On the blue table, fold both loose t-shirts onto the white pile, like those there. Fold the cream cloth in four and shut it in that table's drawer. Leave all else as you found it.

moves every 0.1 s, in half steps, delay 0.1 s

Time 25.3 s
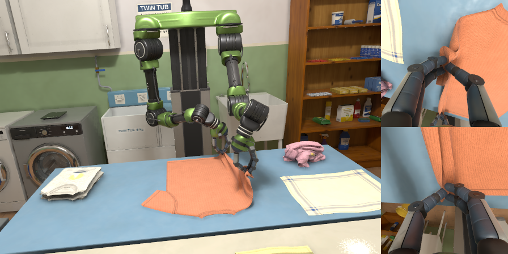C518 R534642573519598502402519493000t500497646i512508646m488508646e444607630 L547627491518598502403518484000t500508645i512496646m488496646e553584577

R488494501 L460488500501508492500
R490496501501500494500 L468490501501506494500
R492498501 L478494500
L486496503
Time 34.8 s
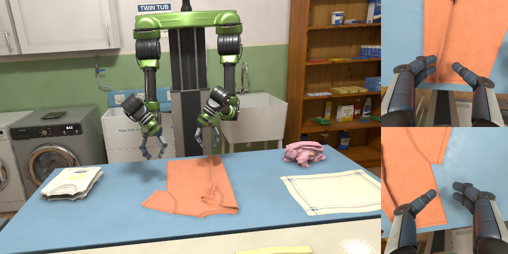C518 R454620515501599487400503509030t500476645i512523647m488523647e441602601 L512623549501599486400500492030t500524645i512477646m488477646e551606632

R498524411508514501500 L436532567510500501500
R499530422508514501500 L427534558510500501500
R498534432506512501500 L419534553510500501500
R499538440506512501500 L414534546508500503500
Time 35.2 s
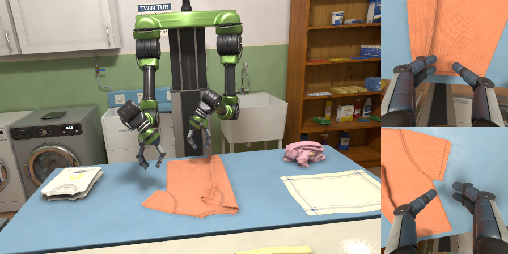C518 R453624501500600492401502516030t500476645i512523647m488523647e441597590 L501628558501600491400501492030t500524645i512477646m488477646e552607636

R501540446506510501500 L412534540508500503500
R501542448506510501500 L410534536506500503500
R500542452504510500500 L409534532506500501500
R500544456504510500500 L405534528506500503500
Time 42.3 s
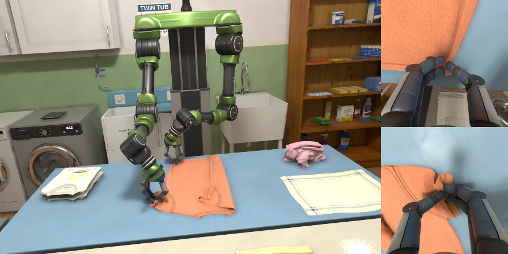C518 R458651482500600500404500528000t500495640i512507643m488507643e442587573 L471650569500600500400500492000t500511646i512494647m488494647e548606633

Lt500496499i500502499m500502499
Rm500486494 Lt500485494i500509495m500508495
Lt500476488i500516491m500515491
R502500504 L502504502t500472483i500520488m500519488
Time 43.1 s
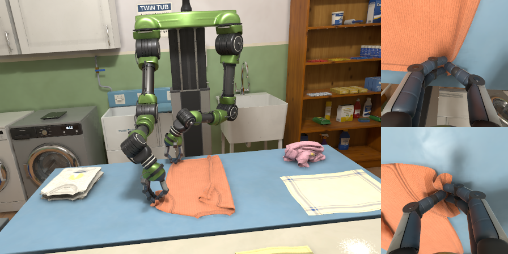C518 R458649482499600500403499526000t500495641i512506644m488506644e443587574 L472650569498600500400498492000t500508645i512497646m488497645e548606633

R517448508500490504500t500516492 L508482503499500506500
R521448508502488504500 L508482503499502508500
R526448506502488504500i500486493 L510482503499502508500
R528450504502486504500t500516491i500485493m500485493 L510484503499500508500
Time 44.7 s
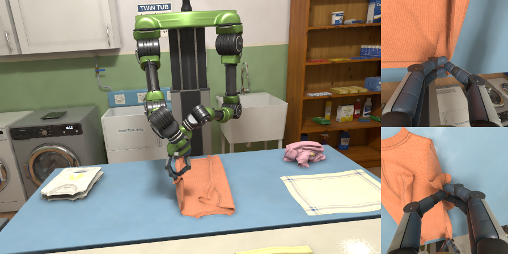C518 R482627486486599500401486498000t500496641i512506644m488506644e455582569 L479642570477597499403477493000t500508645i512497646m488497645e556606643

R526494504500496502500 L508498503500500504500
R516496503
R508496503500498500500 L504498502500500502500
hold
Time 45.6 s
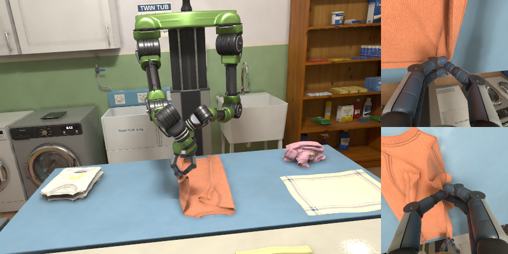C518 R485626486485599499401485495000t500496641i512506644m488506644e457582569 L480641570475597499403475493000t500508645i512497646m488497645e557606644

R530506505499494506500 L514500503499500508500
R540508506499494508500 L518500504499500512500
R546514506501492508500 L522502504499500514500
R548516506501492510500 L522504504499498516500
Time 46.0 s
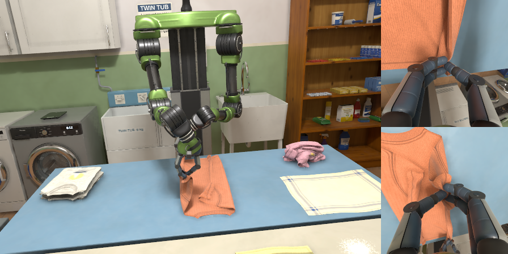C518 R492628486481598499402481491000t500496641i512506644m488506644e461580568 L483642570469595498405469493000t500508645i512497646m488497645e558606647

R548522506501490510500 L522504504499498516500
R546524506499490510500 L522504504498500518500
R542530506501490510500 L520506504498500518500
R538534505501488512500 L518508504497500516500
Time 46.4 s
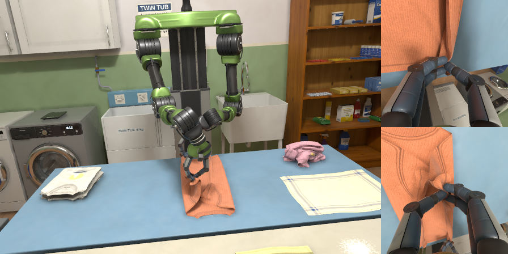C518 R498632487476597499404476487000t500496641i512506644m488506644e466578567 L486642570461592497408461493000t500508644i512497646m488497645e559606651

R532538503501488512500i500485493 L516510503499498516500
R528540504501490510500 L516514503499500514500
R524542504501490508500 L514516503499500514500
R520544504501492508500 L510520503499500512500
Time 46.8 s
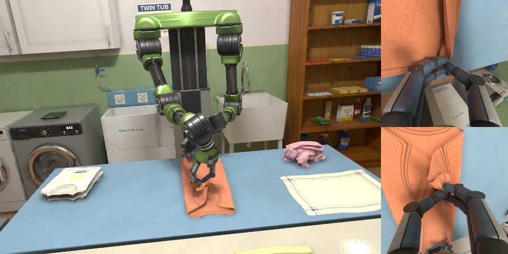C518 R503638487470595498407470481000t500496641i512506644m488506644e470573565 L489644570453588497412453493000t500508644i512497646m488497645e559605655

R514540503501492508500 L508518503499500510500
R510534503501494506500 L506516503499500508500
R508526505500494504500 L504512502
R504520504 L502508502500500504500
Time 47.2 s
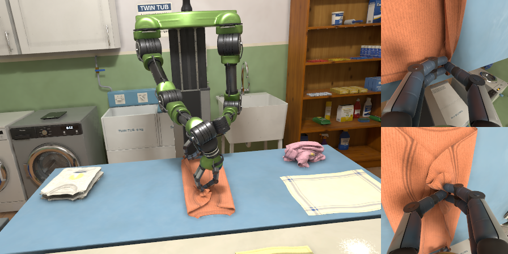C518 R505644487466594498409467477000t500496641i512506644m488506644e473569562 L490647570449586496414449493000t500508644i512497646m488497645e559605656

R502512504500498502500
hold
hold
hold
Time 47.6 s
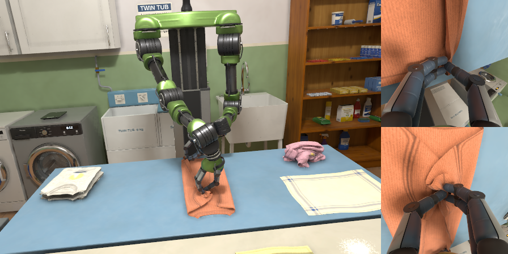C518 R505646487465594498409466476000t500496641i512506644m488506644e474568562 L490648570448585496415448493000t500508644i512497646m488497645e559605656

R498498502
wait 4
R496498502 L498500502
hold
hold
R498500504
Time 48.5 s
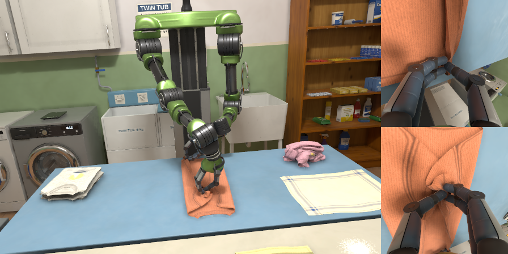C518 R505646487465594498409466476000t500496641i512506644m488506644e474568562 L490648570448585496415448493000t500508644i512497646m488497645e559605656

L498498502
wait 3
Rt500513493i500488494m500488494 Lt500478487i500516491m500515491
Rt500500499i500499499m500500499 Lt500493495i500501497m500501497
Rt500485504i500513502m500513502 Lt500511500i500485500m500485501
Rt500480504i500518502m500517502 Lt500518501i500485500m500480501
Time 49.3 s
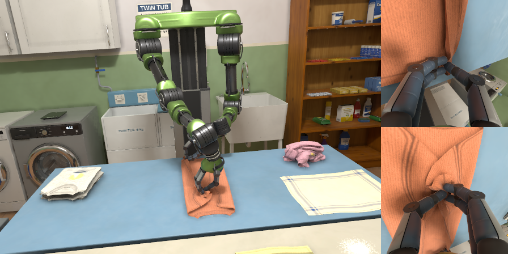C518 R505646487465594498409466476000t500495641i512507644m488507644e474568562 L490648570448585496415448493000t500507644i512495645m488495645e559605656

Rt500479504i500518502m500518502 Lt500520502i500479501m500479501
Rt500489502i500510501m500510501 Lt500512501i500487501m500488501
Rm500504501 Lt500504501i500493501m500496501
hold
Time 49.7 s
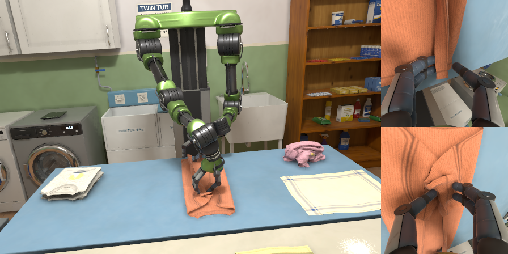C518 R505646487465594498409466476032t500475645i512524646m488524646e474568562 L489648570448585496415448493033t500526645i512476646m488476646e559605656

Lt500499500
Lt500499500
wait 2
R504486504499502494500 L506492501500500496500
R511472507499506490500 L518482500499500490500
R517454510498512482500 L532468497500500482500
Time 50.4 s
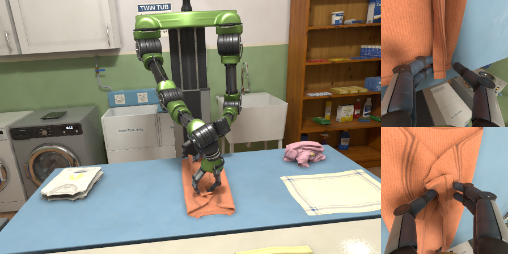C518 R505646487467594497408467477033t500475646i512524646m488525647e473570563 L490647570449586496414449493032t500525646i512476646m488476647e559605656

R519442512496516476500 L545458496500500476500
R509438511496518474500 L555452493501496472500
R499442512496520476500 L563448488499492470500
R483448513496520480500 L566448480499488472500
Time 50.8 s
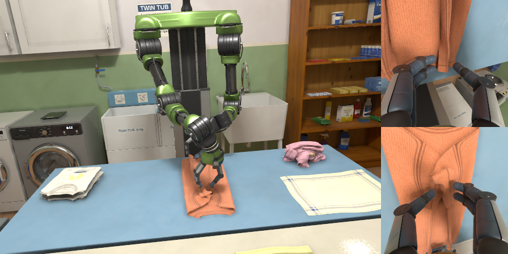C518 R508637489479598498403478485033t500474646i512524646m488525647e469577568 L498641569460591496409460493032t500525646i512476647m488476647e558605656

R473452512497520484500 L569448474496484474500
R463456511497518486500 L569448468496484476500
R457460508497518488500 L568450462496484476500
R451464508497518488500 L568452458496484476500
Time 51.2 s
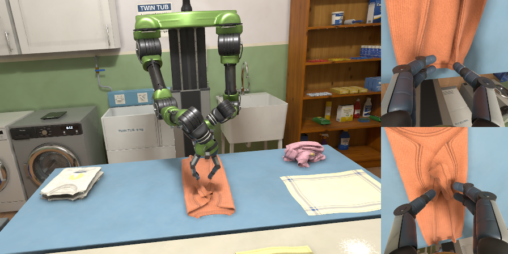C518 R504630490488599498401488496033t500474646i512524646m488525647e464583572 L509633565474596491405473486032t500525646i512476647m488476647e556605654

R447468509497518488500 L567454452496484476500
R443470509495518488500 L565458450496484476500
R443474511495518488500 L565462446494484475500
R441476511495518488500 L563468443496484476500
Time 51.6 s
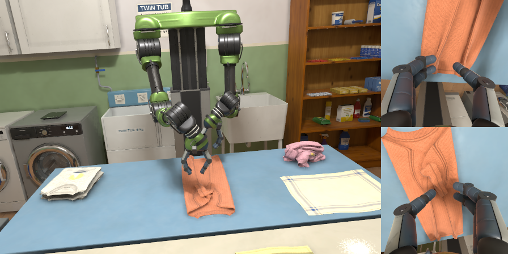C518 R496624491495600496400495506033t500474646i512524646m488525647e458587576 L520626557487598488404485478032t500525646i512476647m488476647e554606646

R441480513497518488500 L562474439496482476500
R442484517497520492500 L560478433499480484500
R444486519497522494500 L559484429501478490500
R444488523496524498500 L557486425502478498500
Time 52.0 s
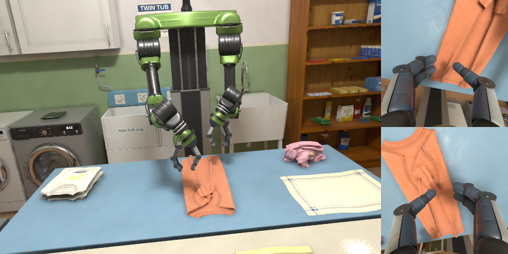C518 R487622493500600494401501517033t500474646i512524646m488525647e453591581 L530622546499599486405495468032t500525646i512476647m488476647e553606635

R446488525496524498500 L553488422502478500500
R447490527496522498500 L549490420502478502500
R449492530496520498500 L546490418502478502500
R449494532498520500500 L542492415502480502500
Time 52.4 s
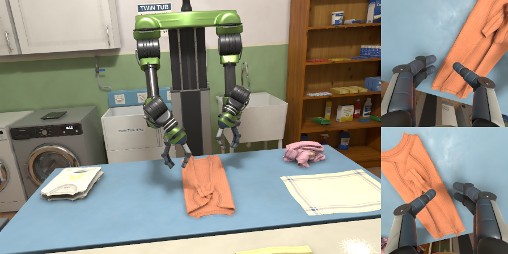C518 R478620496501600492404504529033t500474646i512524646m488525647e449595587 L539620534501599488410495457032t500525646i512476647m488476647e554605623

R449494532498520500500 L538492415502480502500
R455496530498518500500 L531494424502482502500
R461496527498516498500 L524496436502486502500
R472498522498512500500 L518498451500490500500
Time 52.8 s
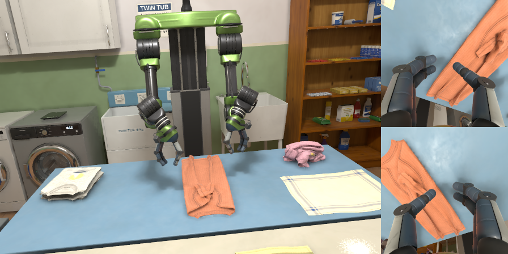C518 R471619501501600491408504539033t500474646i512524646m488525647e447599593 L545619520500599490415495447032t500525646i512476647m488476647e555603612

R478498516498508500500 L513498465500492500500
L508498479
R493498505500502500500
hold
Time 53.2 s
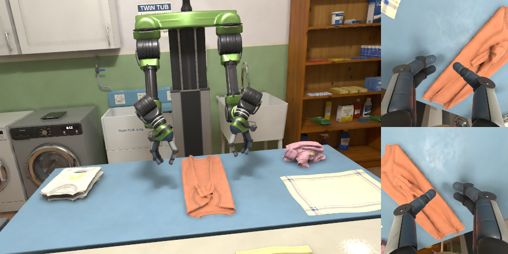C518 R467619503501599490410505543033t500474646i512524646m488525647e446600596 L547619515501600490417495444032t500525646i512476647m488476647e556601608

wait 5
R502500502
hold
hold
hold
R505498516500502500500t500498500i500502500m500502500 L495498514500498500500t500502500i500498500m500498500
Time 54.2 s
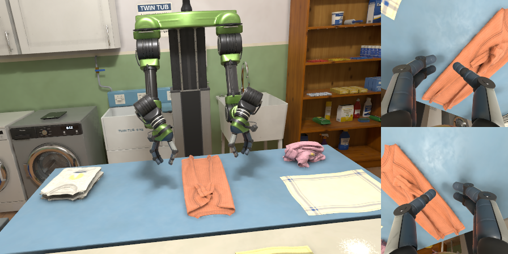C518 R467619503501599490410505543033t500474646i512524646m488525647e446600596 L547619514501600490417495444032t500525646i512476647m488476647e556601608

R509500531500504500500 L490500527500496500500
R515502552502508500500 L480502546502492500500
R520504568502510498500 L474506562502490500500
R523506578502512498500 L470506570502488502500
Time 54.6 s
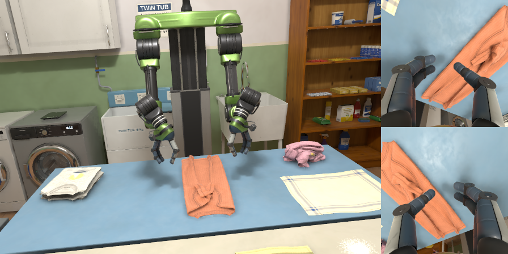C518 R469620508500600490411505546036t500473646i512526647m488526647e446602601 L545620518501600491419495441036t500527646i512474647m488474647e555603613

R527510583502512498500 L467510573502488502500
R527512583504512500500 L467512573502488502500
R527514583504512500500 L467516573504488500500
R525516583504512500500 L467518573504488500500
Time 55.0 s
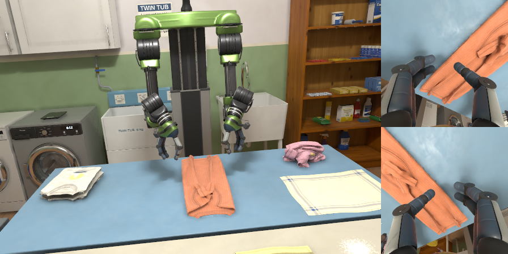C518 R473621521500600492414505552036t500473646i512526647m488526647e446605613 L540621530501600492423495436036t500527646i512474647m488474647e553605625

R525518583504512498500 L469518574504488500500
R525520583504512498500 L469520574504488502500
R525520583504512498500 L469520572502488502500
R525522583504512500500 L469522572504488502500
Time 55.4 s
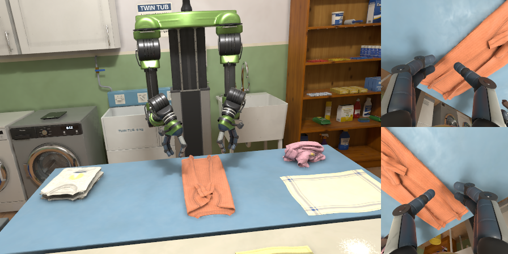C518 R477624534500600494418504557036t500473646i512526647m488526647e445606625 L535625541501600494428496431036t500527646i512474647m488474647e553607636

R525524581502512500500 L472524570504486500500
R525528581504512500500 L472526570504486500500
R523530578504512498500 L472530570504486500500
R521534576504512498500 L472534568504486500500
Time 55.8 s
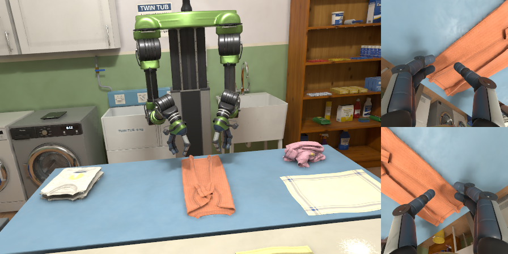C518 R481629547500600496422503563036t500473646i512526647m488526647e441606637 L530629552501600496433497426036t500527646i512474647m488474647e555606648

R521536576504512498500 L474538566504486500500
R521540576504512500500 L474540564504486500500
R522542572504512500500 L476542562504486502500
R518538564504510500500 L479538556504488502500
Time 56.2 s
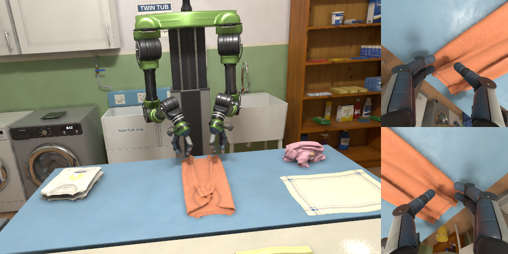C518 R485635559500600498427501568037t500473646i512526647m488526647e435605647 L526635563501600498439499421036t500527646i512474647m488474647e559604658

R515532554502508500500 L484534547502490502500
R510526541502506498500 L487526535502492500500
R507520531 L490520525
R504512518 L495512516500496500500
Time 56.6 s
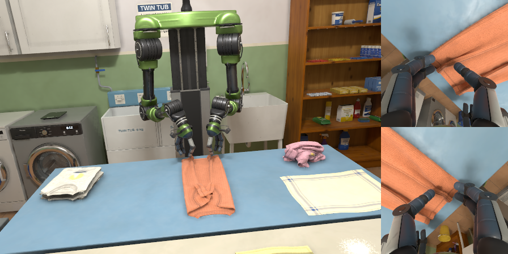C518 R487640567500600500430500571037t500473646i512526647m488526647e431603652 L523640570500600499444499417036t500527646i512474647m488474647e563603664

R503506510500502500500 L497506510500498500500
hold
hold
hold
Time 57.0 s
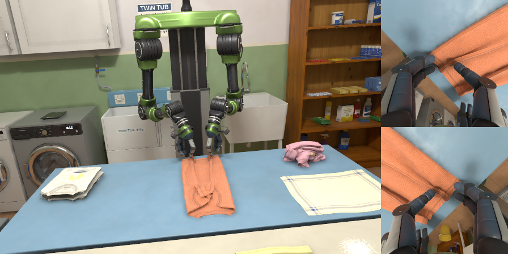C518 R488641569500600500431500572037t500473646i512526647m488526647e430603652 L523641571500600499445500417036t500527646i512474647m488474647e564602665

hold
R500504502 L500504500
R500508502 L500508500
R500516502 L500516502
R500522502 L500520502
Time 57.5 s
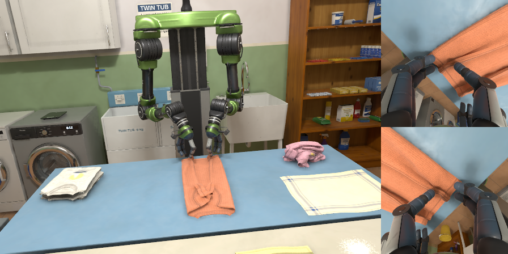C518 R488642569500600500431500572037t500473646i512526647m488526647e429603652 L522642571500600499445500417036t500527646i512474647m488474647e564602665

R500526502 L500524502
R500526502 L500526502
R500524500 L502524502502500500500
R500520502 L502520502
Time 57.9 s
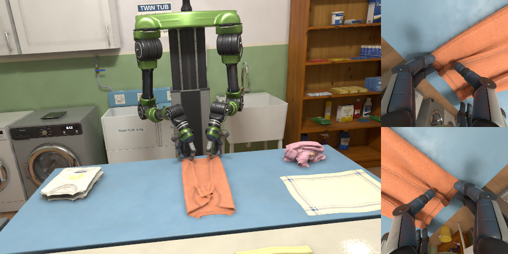C518 R488646569500600500431500572037t500473646i512526647m488526647e429603653 L522646571500600500445500417036t500527646i512474647m488474647e564602665

R500516500 L502516500
R500510502 L500510500
R500506502 L500506502
hold
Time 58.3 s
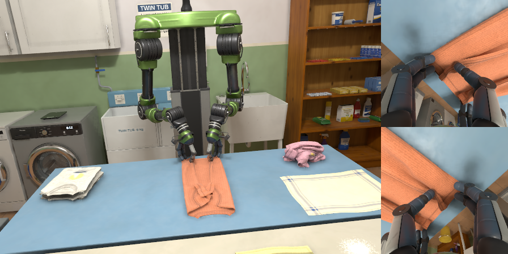C518 R488648569500600500431500572036t500473646i512526647m488526647e429603653 L523648571500600500445500417036t500527646i512474647m488474647e564602665

L500502502
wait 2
R500500500
hold
R500502498t500501500
L500500500
hold
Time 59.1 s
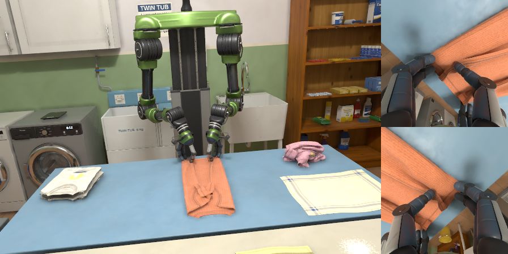C518 R488649569500600500431500572036t500473646i512526647m488526647e429603653 L523649571500600500445500417036t500527646i512474647m488474647e564602665

hold
Rt500500499
Li500499500
hold
Rt500499500
hold
R500502502 L500502502
R500504502 L500504502
R500506502t500499501
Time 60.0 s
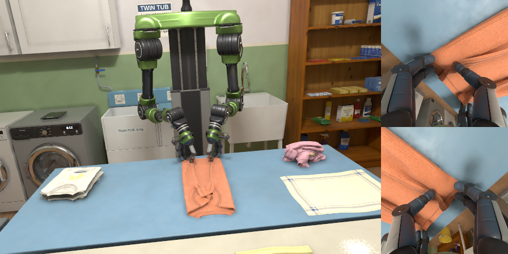C518 R488649568500600500431500572036t500473645i512526647m488526647e429603653 L523649571500600500445500417036t500527646i512474646m488474647e564602665

R500508502
R500508500 L500504500
R498510500
R498508500
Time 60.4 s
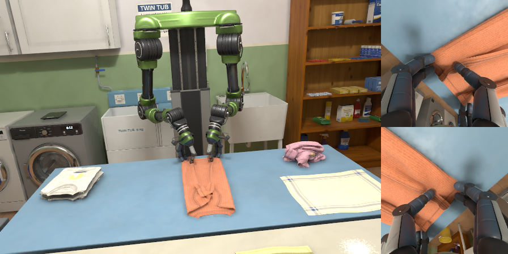C518 R488650568500600500431500572037t500472646i512526647m488526647e429603653 L523649571500600500445500417036t500527645i512474646m488474647e564602665

Rm500499500 L500504500i500500501
R500506502t500501500
hold
Lt500501500m500499499
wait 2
Li500500499m500499500
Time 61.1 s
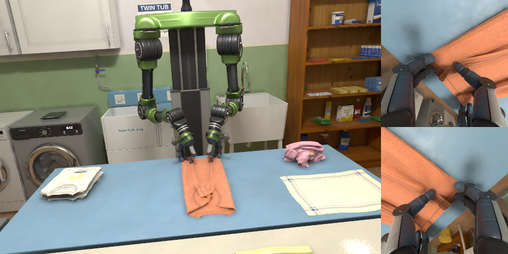C518 R488650569500600500431500572036t500473646i512526646m488526646e429603653 L523650571500600500445500417036t500527645i512474646m488474646e564602665

R498504500
Lm500499501
hold
Rt500505500i500496500m500496500 Lt500497501i500504501m500502501
R502506498i500495500 L498504498t500496500i500504500m500504500
R504506496t500505500m500496500 L496504496t500496500i500505500m500504500
R507504495t500505500i500495500m500496500 L497504494t500495500i500506500m500505500
R507506495t500505500i500495500m500496501 L495504493t500495500m500505500
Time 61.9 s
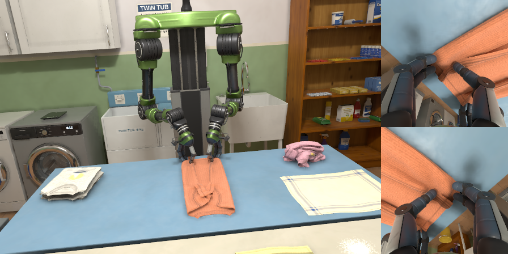C518 R488650568500600500431500572028t500477646i512522646m488523646e429603653 L522650571500600500445500417029t500524645i512478647m488477646e564602665

R507506493t500505500i500495500 L495504491i500505500
R507506493t500505500i500495500m500496501 L495504491500500500500t500495500i500506500m500504500
R507506493t500505500i500495500m500495500 L495504491t500496500i500506500m500504500
R507506493t500505500i500495500m500495500 L495504491t500496500i500506499m500504500
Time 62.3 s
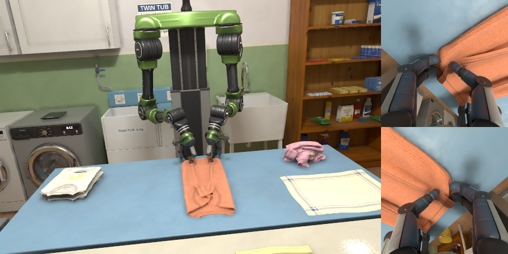C518 R489650567500600500431500572018t500483646i512517647m488520646e430603651 L522650569500600500445500417019t500518645i512484647m488481646e563603663

R507506495t500505500i500495500m500495500 Lt500496500i500506499m500504500
Rt500505500i500495500 Lt500496501i500506500m500504501
Rt500505500i500495500m500496501 L498504498m500504500
Rt500505500i500495500m500496501 Lt500496500i500505500m500505500
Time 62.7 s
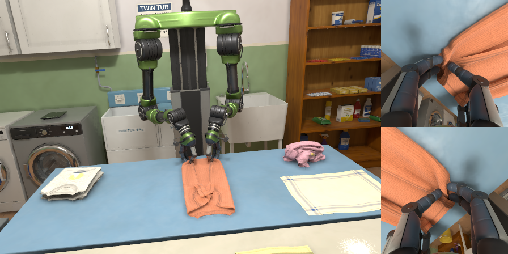C518 R490650566500600500431500572008t500488646i512512647m488515646e431604650 L521650568500600500445500417009t500514645i512489647m488485647e563603662

Rt500505500i500494500 L500506500t500495500i500506500m500505500
Rt500506500i500494500m500495500 Lt500495500i500506500m500505500
Rt500502499i500493499m500495500 Lt500495500i500506500m500505500
Rt500501499i500492499m500494500 Lt500500499i500507499m500506500
